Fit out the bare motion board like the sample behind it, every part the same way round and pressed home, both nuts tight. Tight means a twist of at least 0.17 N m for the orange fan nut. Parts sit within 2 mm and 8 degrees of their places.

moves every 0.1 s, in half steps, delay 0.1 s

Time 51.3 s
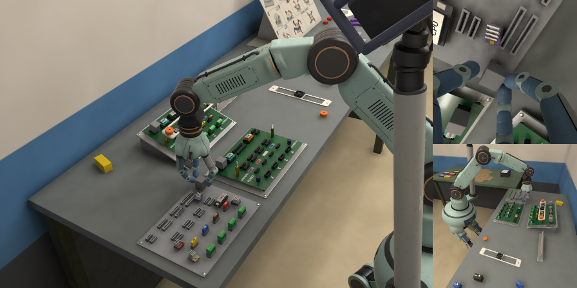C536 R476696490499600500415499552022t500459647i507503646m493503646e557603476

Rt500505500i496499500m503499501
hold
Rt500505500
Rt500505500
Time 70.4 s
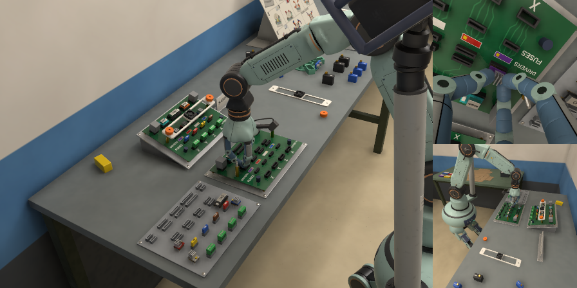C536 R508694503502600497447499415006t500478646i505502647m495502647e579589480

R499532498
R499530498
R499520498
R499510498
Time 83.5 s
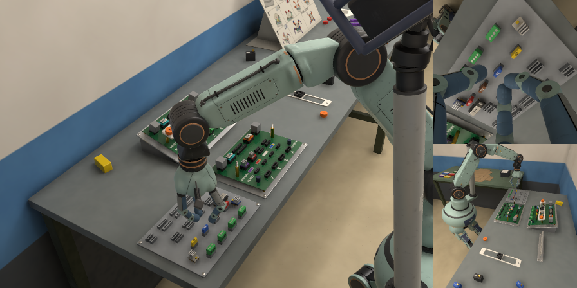C536 R480684438500600501409499541015t500468646i507503646m493503646e562596457

R481540461498524501500
R493526485498512501500
R499508496
hold
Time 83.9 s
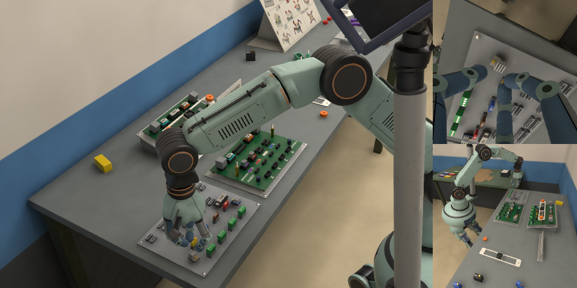C536 R475691428500600500420499560015t500468646i507503646m493503646e555602452

hold
R499516498
R496532495
R497534497
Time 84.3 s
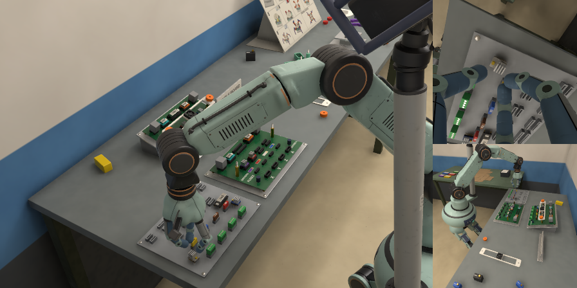C536 R475692428499600500420499561015t500468646i507503646m493503646e555602452

R499526498501500502500
R500512500
R500504500
hold
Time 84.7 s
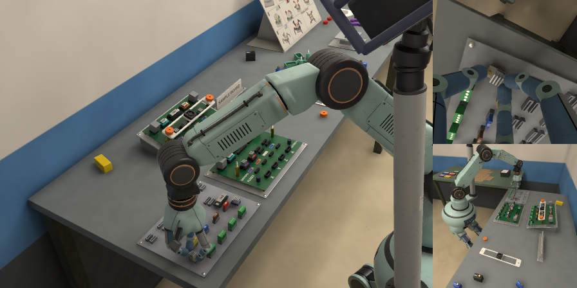C536 R475697427499600501420498561015t500468646i507503646m493503646e554604451

hold
Rt500504501i496499501m503499501
hold
Rt500505500
Rt500506500
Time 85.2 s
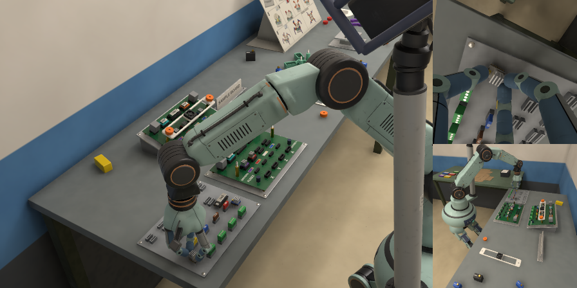C536 R475698427499600501420498560014t500470647i507503647m493503647e554604451

Rt500506500
Rt500506500
Rt500503499i494497497m506498497
Rt500507497i488493493m512494493
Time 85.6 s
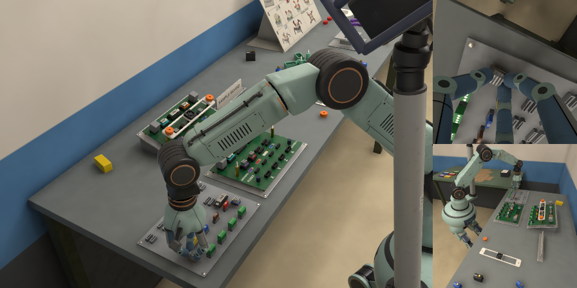C536 R475698427499600501420498560010t500476647i506503648m493503648e554604451

R500496500t500512494i482490488m518490488
R500490500t500513494i480489486m519489487
R500484500t500513494i480489486m520490487
R500482500
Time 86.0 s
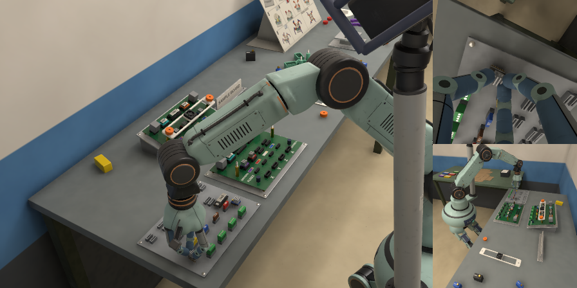C536 R475697427499600501420498560006t500478646i505502648m495502647e554603451

R500488500
hold
hold
R503480510500496500500
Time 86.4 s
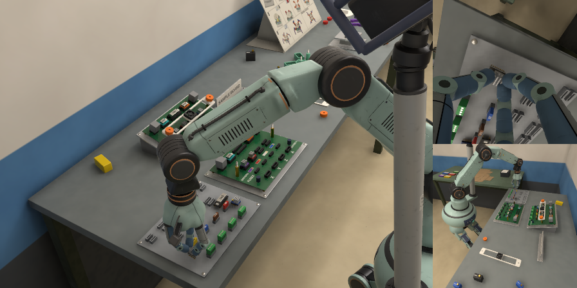C536 R475694427498600501420498560006t500478646i506502648m495502647e555603452

R511458522500488500500
R524452548500474500500
R536454574499458498500
R544462593499450498500
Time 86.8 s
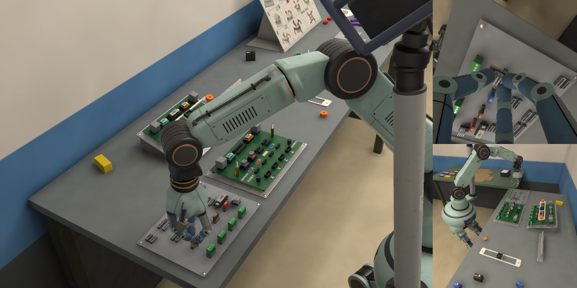C536 R478687433498600501414498552006t500478646i506502648m495502647e559599455

R550470604500446500500
R551480608500446500500
R551486608502446499500
R551490608502446499500
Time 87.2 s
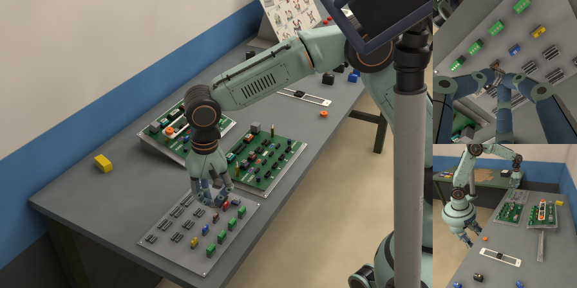C536 R488680455498600499401499515006t500478646i506502648m495502647e571590465

R554492611500446500500
R553498610500448500500
R551502611500446500500
R550506609501446502500
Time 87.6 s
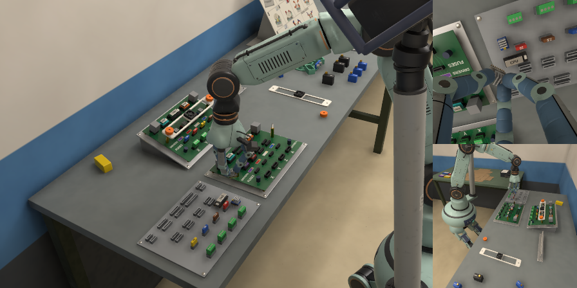C536 R500679479499600498403498475006t500478646i506502648m495502647e582586472

R551510608501446502500
R553514610503444500500
R549520608503444500500
R544530596500448500500
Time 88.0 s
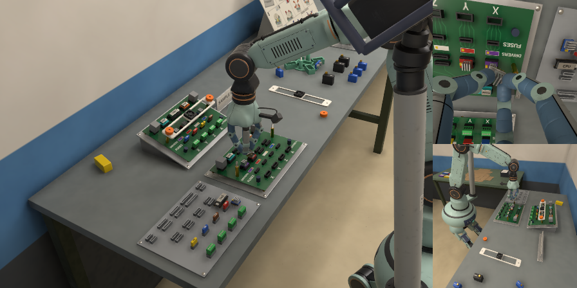C536 R512681503499600497422497438006t500478646i506502648m495502647e588585476

R540540582500454500500
R525544555503468500500
R512542527503486500500
R504526507
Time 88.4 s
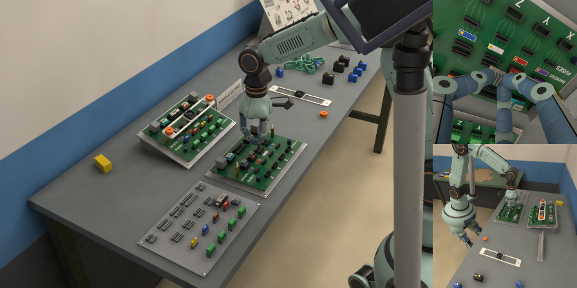C536 R520688520499600496446496416006t500478646i506502648m495502647e587587482

hold
R500500500
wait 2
R500502500
R498504501500500497500
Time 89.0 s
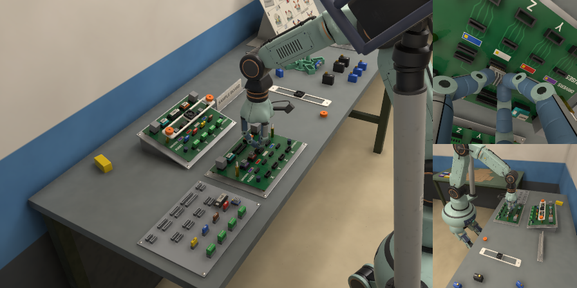C536 R520692521499600497447497415006t500478646i506502648m495502647e586587483

R498508501
R500512500
R500516500
R500520500
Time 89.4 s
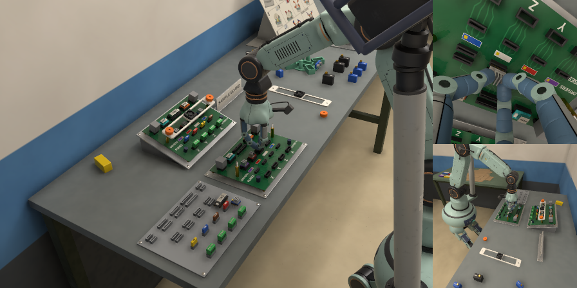C536 R520693521501600497447498415006t500478646i506502648m495502647e585588483

R500526500m519490487
R499534498
R499534498
hold
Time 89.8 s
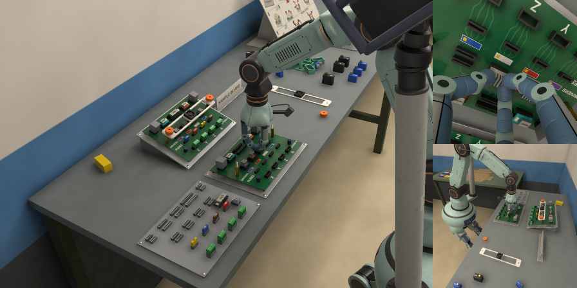C536 R520695522500600498447499415006t500479645i506502648m495502647e584588484

R499522498
R499510498
R500502500
R500498500
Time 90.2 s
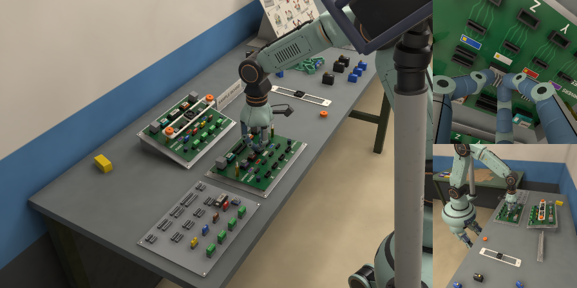C536 R520695521501600498447499415006t500478645i506502647m495502647e584588483

R498498501
hold
R500498500
hold
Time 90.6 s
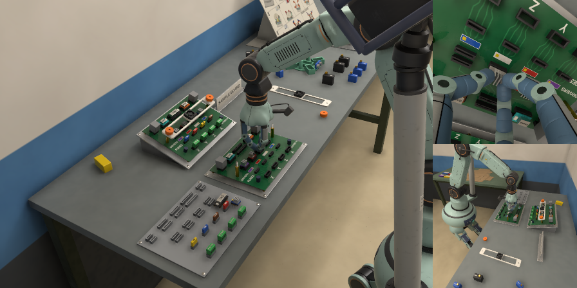C536 R520694521501600497447498415006t500478646i506502648m495502647e584588484

Rt500496500i497500498m501501499
Rt500495499i502503500m498503500
Rt500496498m498502500
Rt500494499i500501499m500501499
Rt500495501i498500498m501500498
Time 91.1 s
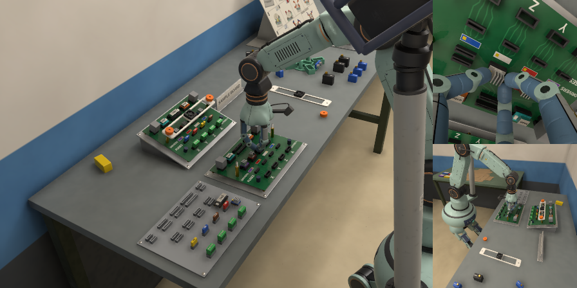C536 R520694521501600497447498415013t500473645i508504648m493504647e584588483

Rt500496502i498499498m502499498
Ri498499498
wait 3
R497480497
R494462490500504500500
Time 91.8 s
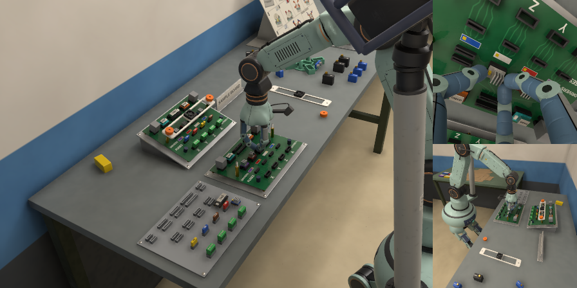C536 R520694521501600497447498415015t500468646i507504646m493504646e584588483

R490460472501526502500
R483468452503550500500
R475478430503570500500
R468484412503584503500
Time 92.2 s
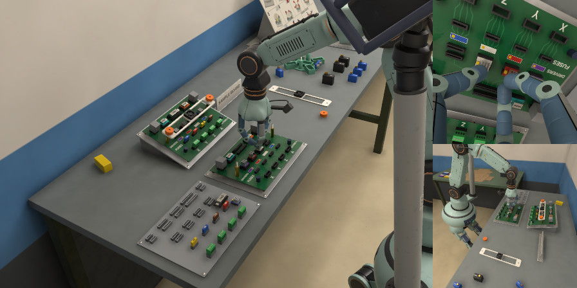C536 R518686515500600498432499427015t500468646i507503646m493503646e587586480

R468490402501590504500
R466494400499592506500
R465502399499594506500
R465508402498592507500
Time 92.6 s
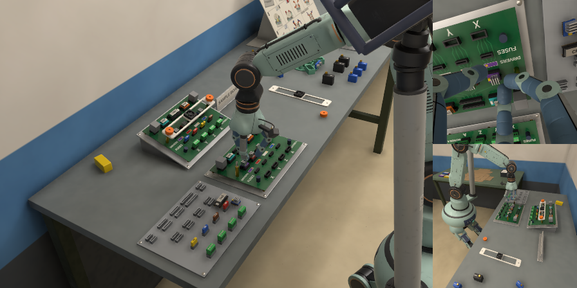C536 R511684495496600502401497484015t500468646i507503646m493503646e589584474

R470514411498586507500
R474520422498578507500
R480528449497554505500
R490532472497530505500
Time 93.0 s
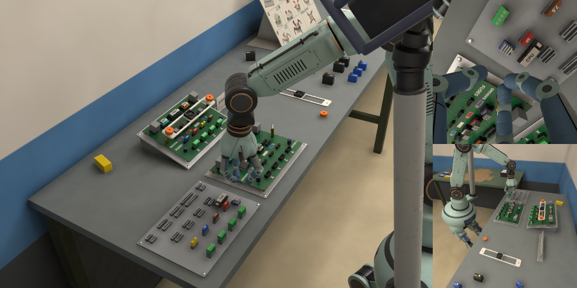C536 R504686475493600505412492547015t500468646i507503646m493503646e585584470

R497520490497514503500
R499506498
R500500500500500500500
R500500500
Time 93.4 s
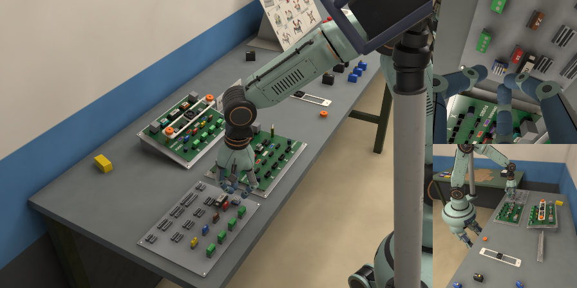C536 R502691471492600505420491559015t500468646i507503646m493503646e583585469

hold
R500504500
R498516501
R498530501503500500500
